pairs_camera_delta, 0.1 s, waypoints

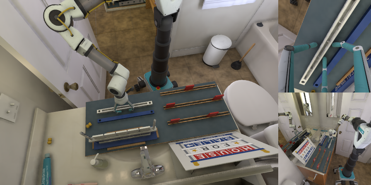R -96 105 987, 5 47 88, 16 87 -47, 56, tips 0 -34 200, 30 17 200, -30 17 199. Base. Camera 945, -5 -47 -88

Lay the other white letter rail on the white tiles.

position x=+0 y=+0 z=+1 rotation rx=-0.2 ry=-0.3 rz=-0.2 grip=-7 thumb thumb_x=+0 thumb_y=+6 thumb_z=+0 index index_x=-5 index_y=-3 index_z=+0 middle middle_x=+4 middle_y=-3 middle_z=+0 | base forward=+0 left=+1 turn_left=+0.0
